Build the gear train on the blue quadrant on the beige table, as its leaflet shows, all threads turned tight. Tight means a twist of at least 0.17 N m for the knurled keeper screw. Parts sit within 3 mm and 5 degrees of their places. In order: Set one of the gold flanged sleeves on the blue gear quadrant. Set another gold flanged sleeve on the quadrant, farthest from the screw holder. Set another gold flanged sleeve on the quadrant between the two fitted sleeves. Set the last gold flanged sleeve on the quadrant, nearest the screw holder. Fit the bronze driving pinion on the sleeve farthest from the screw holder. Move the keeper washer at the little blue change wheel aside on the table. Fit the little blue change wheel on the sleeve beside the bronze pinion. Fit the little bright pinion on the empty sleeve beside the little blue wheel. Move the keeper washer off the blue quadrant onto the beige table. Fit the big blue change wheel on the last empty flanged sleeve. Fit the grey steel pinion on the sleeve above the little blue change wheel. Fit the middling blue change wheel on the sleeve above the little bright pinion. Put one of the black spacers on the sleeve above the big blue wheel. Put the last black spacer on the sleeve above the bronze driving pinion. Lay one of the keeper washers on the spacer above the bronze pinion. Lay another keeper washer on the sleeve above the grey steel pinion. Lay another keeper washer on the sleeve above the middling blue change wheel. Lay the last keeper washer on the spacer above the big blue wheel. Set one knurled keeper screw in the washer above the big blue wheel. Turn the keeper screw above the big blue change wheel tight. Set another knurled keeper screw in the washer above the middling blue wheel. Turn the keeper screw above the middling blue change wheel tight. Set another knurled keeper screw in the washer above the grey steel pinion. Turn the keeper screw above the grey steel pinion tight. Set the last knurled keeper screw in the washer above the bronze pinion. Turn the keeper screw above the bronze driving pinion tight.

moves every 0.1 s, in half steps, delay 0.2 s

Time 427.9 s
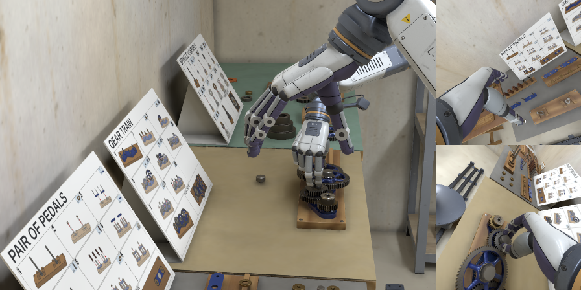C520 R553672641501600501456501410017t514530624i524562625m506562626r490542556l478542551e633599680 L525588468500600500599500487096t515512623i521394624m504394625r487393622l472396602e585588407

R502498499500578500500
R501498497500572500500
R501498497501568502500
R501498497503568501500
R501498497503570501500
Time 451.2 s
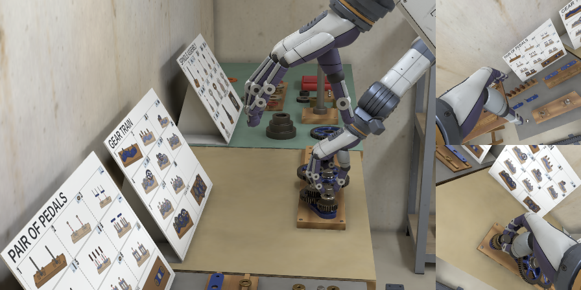C520 R558671627500600500400500503016t515532624i524563625m507563625r490543556l478541551e638590680 L525578468500600500599500487096t515512623i521394624m504394625r487393622l472396602e585578407

hold
hold
R500502500502542499500
R500502500502582499500e432536496
R500500500500610500500
R500500500500612500500
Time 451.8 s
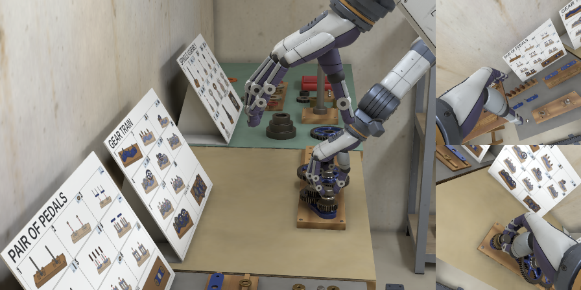C520 R558671627500600500401500511016t515532624i524563625m507563625r490543556l478541551e636591680 L525578468500600500599500487096t515512623i521394624m504394625r487393622l472396602e585578407

R500500500500614500500e384556469
R500500500502614499500
R499500498501612497500
R499500498501604497500
R500500500501568497500e453526473
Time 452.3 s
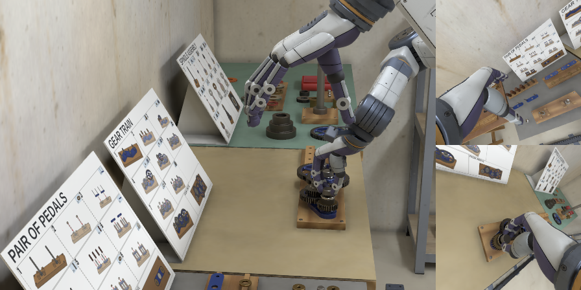C520 R558671626499600499449500586017t515531624i524563625m507563625r490543556l478541551e611604675 L525578467500600500599500487096t515512623i521394624m504394625r487393622l472396602e585578407

R500500500502530499500
hold
R502500499
hold
R502500499500498500500t501508498i499496499m500497499
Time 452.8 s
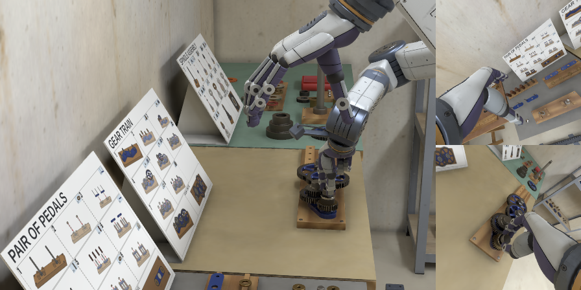C520 R558671626500600501497499600017t515531624i524563625m507563625r490543556l478541551e600610669 L525578467500600500599500487096t515512623i521394624m504394625r487393622l472396602e585578407

R500500500498496501500t500499500i500499500m500499500
R500500500498472501500t500498500i500502500m500502500
R500500500500432500500t500496500i500504500m500504500
R501500502500400500500
R501498502500386500500
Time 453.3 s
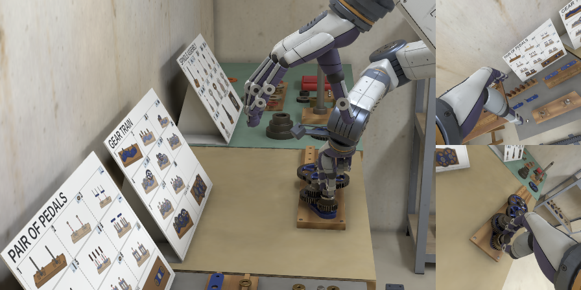C520 R558671626500600500490500600020t515529624i524564626m507564625r490543556l478541551e602609670 L525578468500600500599500487096t515512623i521394624m504394625r487393622l472396602e585578407

R501496502500380500500t500499500i500502500m500501500r500499502l500499503
R500496500500376500500t500499500m500501500r500498506
R500496500498382501500t500498500r500499504l501497504
R500496500498390501500l501499504
R499498503498398501500r500498504l501499504
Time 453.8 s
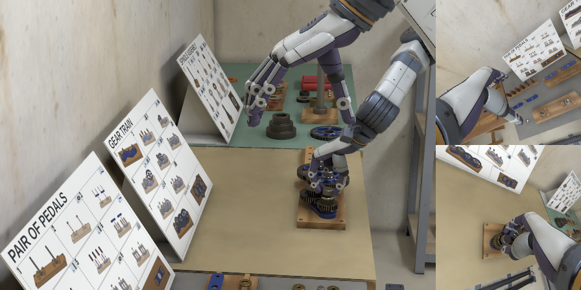C520 R558671626501600500415501552027t514526624i524569625m507568625r490542559l478541553e624597679 L525578468500600500599500487096t515512623i521394624m504394625r487393622l472396602e585578407

R499498503499414503500l500501503
R497498503497430503500l500500502
R499498503498438501500r500500502
R499500503498438501500
R498500501500438500500r500501501
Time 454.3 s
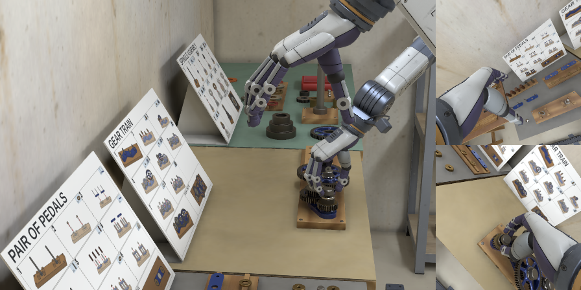C520 R558671626501600501403501475028t514525624i524569625m507568625r490539564l479539559e640588680 L525578468500600500599500487096t515512623i521394624m504394625r487393622l472396602e585578407

R498500501500438500500
R497500499500438500500
R500500500498434501500
R500500500498422501500
R502500499498410501500e444514500
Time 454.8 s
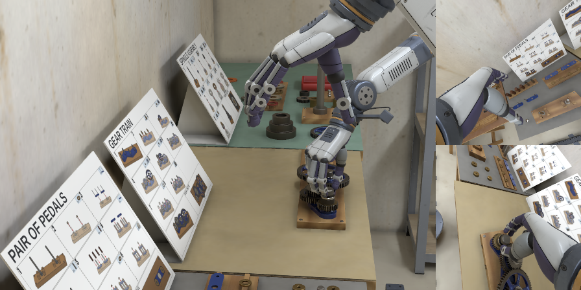C520 R558671627501600501428501430028t514525624i524569625m507568625r490540566l479539559e639589680 L525578468500600500599500487096t515512623i521394624m504394625r487393622l472396602e585578407

R499500498500398500500
R497500499500388500500
R499502498500382500500
R500502500500378500500
R500502500502376499500e397520470
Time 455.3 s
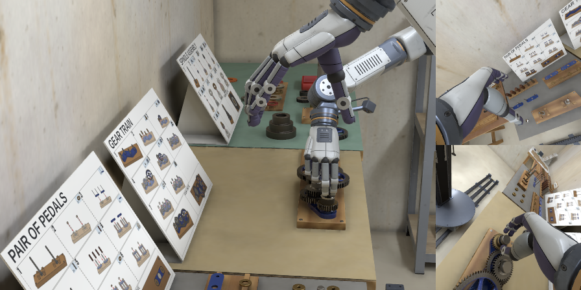C520 R558671627500600500496500400028t514525624i524569625m507568625r490540566l479539559e625593680 L525578468500600500599500487096t515512623i521394624m504394625r487393622l472396602e585578407

R500502500502378499500
R500500500502380499500
R500502500502380499500e423506465
R500502500502378499500
R500502500502378499500
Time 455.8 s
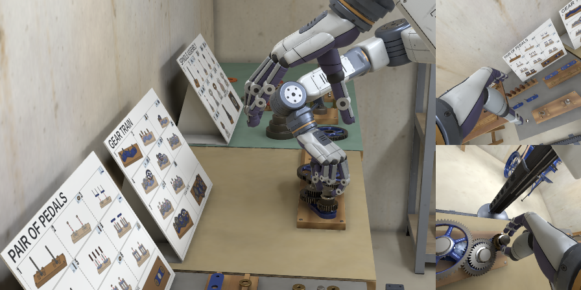C520 R558671626499600499583500445028t514525624i524569625m507568625r490540566l479539559e602598673 L525578468500600500599500487096t515512623i521394624m504394625r487393622l472396602e585578407

R500500500502410499500
hold
R501502502503490501500
hold
hold
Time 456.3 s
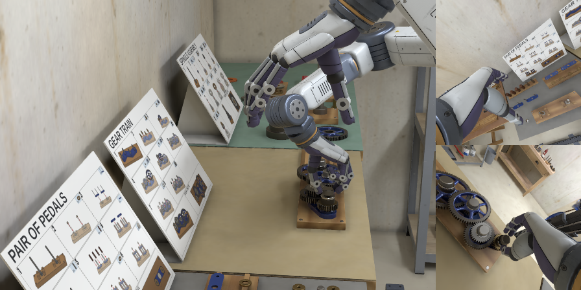C520 R557671626500600499598500522028t514525624i524569625m507568625r490540566l479539559e591598667 L525578467500600500599500487096t515512623i521394624m504394625r487393622l472396602e585578407

R500500500500500500500t501507500i500495500m500495500
Rt501509500
Rt500503500i500495500m500495500
R500500500t500497500i500494500m500495500
Rt500502500i500499500m499499500
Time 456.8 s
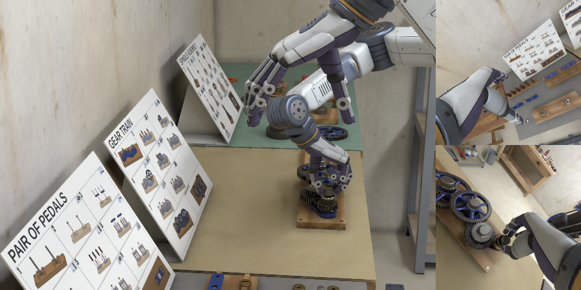C520 R558671627500600500597500522021t515529624i524565626m507565625r490540566l479539559e591598667 L525578467500600500599500487096t515512623i521394624m504394625r487393622l472396602e585578407

Rt501508498i499498499m499498499r500500499l500500499
Rt501512497i499497498m499496498r500500497l501500497
Rt501512497i499495498
R500500500500514500500m500495498r500500497l501501497
R502500499500554500500i499494499r500500497e517496511
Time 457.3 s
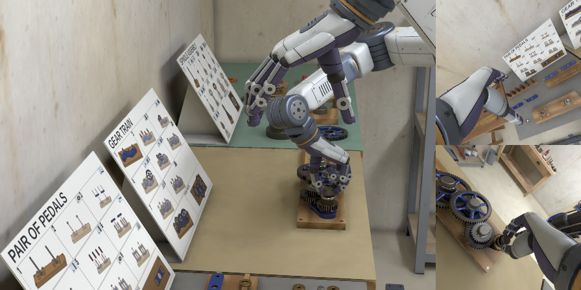C520 R557671627500600500597500522018t515529624i524562625m506563625r490540564l479539558e591598667 L525578468500600500599500487096t515512623i521394624m504394625r487393622l472396602e585578407

R503500501500594500500t501509498i499495499r500500497l500500498
R503500501500616500500t500507499i499496499m500497499r500500497l500500498
R502500499500620500500l500500498e568496534
R502500499498620501500t501509498m500496499r500501498l500501498
R500500500498620501500t502511497i499496499m500495498r500501498
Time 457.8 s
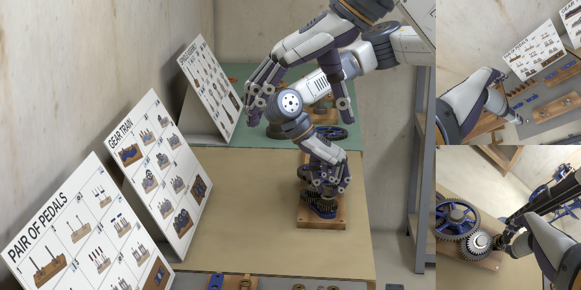C520 R558671627500600500596500471017t514529624i524562625m506562625r490540560l479540554e597598670 L525578468500600500599500487096t515512623i521394624m504394625r487393622l472396602e585578407

R500500500500622500500t502509498m500496499l500501499
R500498500500620500500t502510497m500495498r499501499l500501499
R502498499501620502500t502511497i499495498
R500498500501618502500r500501499
R500498500499608503500r500501499
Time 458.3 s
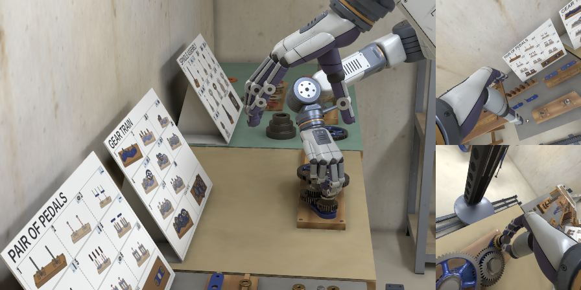C520 R558671627501600500525500403017t514530624i523562625m506563625r490541557l478541552e618596678 L525578468500600500599500487096t515512623i521394624m504394625r487393622l472396602e585578407

R500498500501598502500
R500498500501584502500
R499498498500574500500
R499498498498564501500
R500498500500560500500t501506498i499496499m500496498r500501499
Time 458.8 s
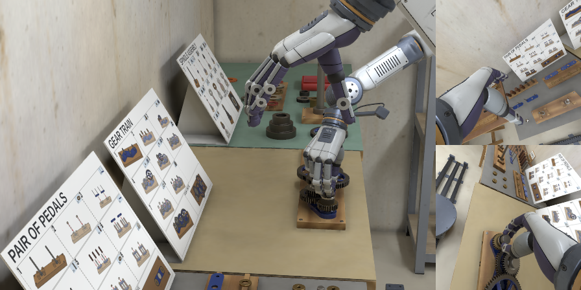C520 R558671627500600501441501419017t514530624i524563625m506563625r490542556l478542551e636589680 L525578467500600500599500487096t515512623i521394624m504394625r487393622l472396602e585578407

R500498500500562500500r500501500
R500498500500562500500
R500498500501562502500
R500498500501564502500
R498498501500574500500
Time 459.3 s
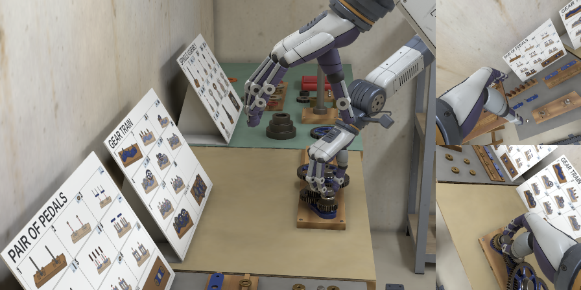C520 R558671626501600500409501460018t514530624i523563625m506563625r490543556l478542551e640588680 L525578468500600500599500487096t515512623i521394624m504394625r487393622l472396602e585578407

R498498501500588500500e451522501
R498498501500602500500
R498498501501612502500
R498500501500618500500t500509498i500495499m500495498
R498500501502620499500t500510498e377562467
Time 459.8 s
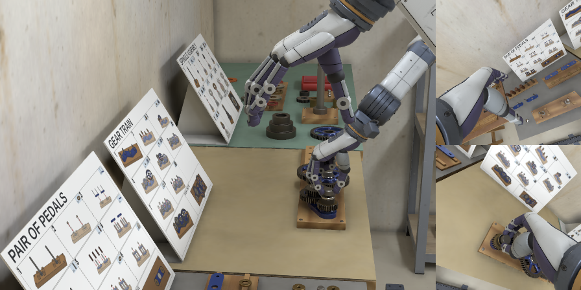C520 R558671626500600500403501525018t515530624i523563625m506563625r490543556l478542551e632592680 L525578468500600500599500487096t515512623i521394624m504394625r487393622l472396602e585577406

R501502502501622497500m500495498
R501502502501624497500t502511497
R501502502501606497500e424544458
R502500499501564497500
hold
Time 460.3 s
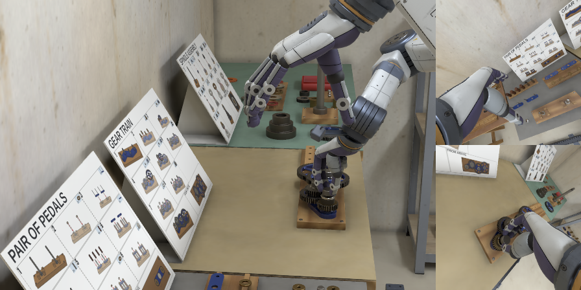C520 R557671626499600499468500595017t513530624i524561625m506563625r490543556l478542551e606606673 L525578467500600500599500487096t515512623i521394624m504394625r487393622l472396602e585578407

Rt502509498
Rt502507499i499497499m500496499
Rt502506499i499498499m500497499
R500500500500498500500t500503499i500499499m500499499
R501502502500494500500t500499500i500501500m500501500
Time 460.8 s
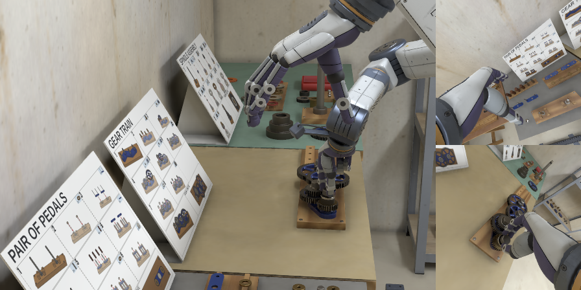C520 R557671626500600500496500600017t514530624i524562625m506563625r490543556l478542551e601609670 L525578468500600500599500487096t515512623i521394624m504394625r487393622l472396602e585577407

R501502502500462500500t500497500i500502500m500503500
R501500502500422500500t500496500i500504500m500505500
R500498500500392500500i500504500m500504500
R502498499500380500500i500504500r500499502l500499501
R502498499500378500500
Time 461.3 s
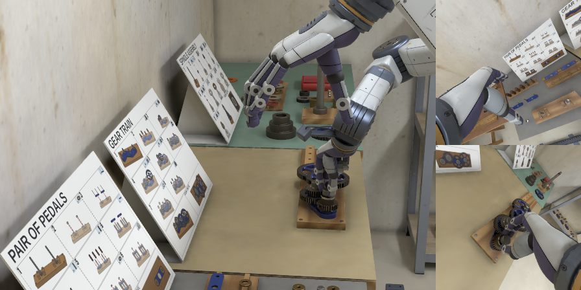C520 R557671627500600500472500596023t514527624i524564625m507566625r490543556l478542551e605607672 L525578467500600500599500487096t515512623i521394624m504394625r487393622l472396602e585578407

R502498499498380501500t501500500r500498506l501498505
R500496500498386501500r500500504l501499504
R502498499498392501500r500499503
R500498500498402501500i499500500r500500502l500500502
R500500500498418501500
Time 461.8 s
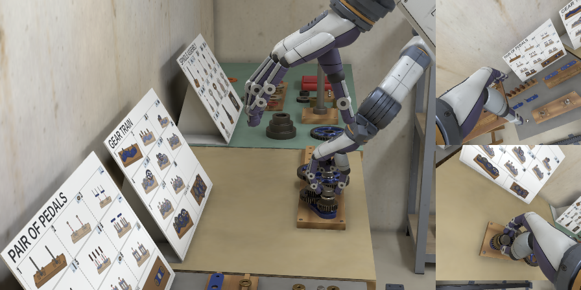C520 R558671626501600501404501529028t515525624i524568625m507568625r490541561l479539555e631593680 L525578468500600500599500487096t515512623i521394624m504394625r487393622l472396602e585578407

R498498501498430501500r500500502l500500502
R498500501498438501500r500500502l500500502
R497498503498438501500
R499500503498440501500r500500502
R498500501499438503500r500499501
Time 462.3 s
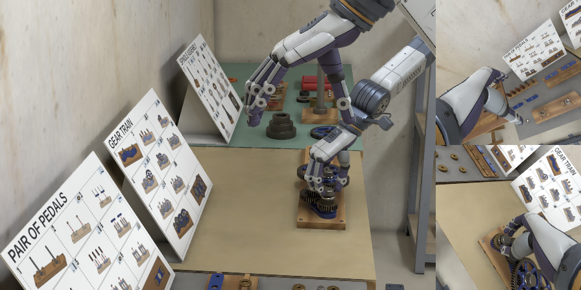C520 R558671626501600501408501462028t515525624i523568625m507568625r490541564l478539558e640588680 L525578468500600500599500487096t515512623i521394624m504394625r487393622l472396602e585578407

R499500498498440501500
R499500498500432500500
R501500497500420500500
R502500499500408500500e442516498
R500502500498396501500
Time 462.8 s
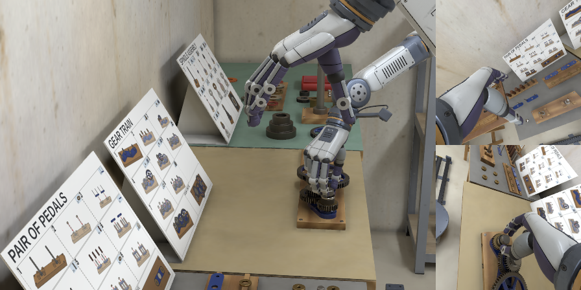C520 R558671627500600500438501421028t515525624i523568625m507568625r490540566l478539559e637589680 L525578468500600500599500487096t515512623i521394624m504394625r487393622l472396602e585577407

R498500501498388501500
R499502498499382498500e401526481
R499502498502380499500
R500502500502378499500
R500502500502378499500e406514467
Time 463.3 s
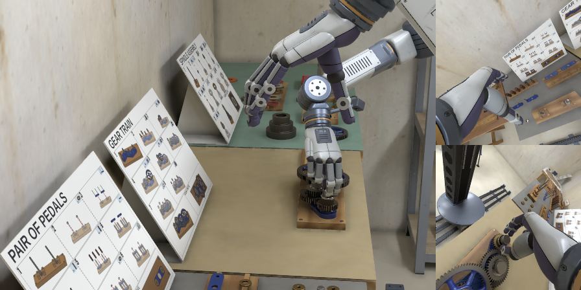C520 R558671627500600499521500402028t515525624i523568625m507568625r490540566l478539559e619594678 L525578468500600500599500487096t515512623i521394624m504394625r487393622l472396602e585577406

R498500501502380499500
R498500501502378499500
R501500502502376499500e434498467
R501502502503382501500
R500500500503418501500
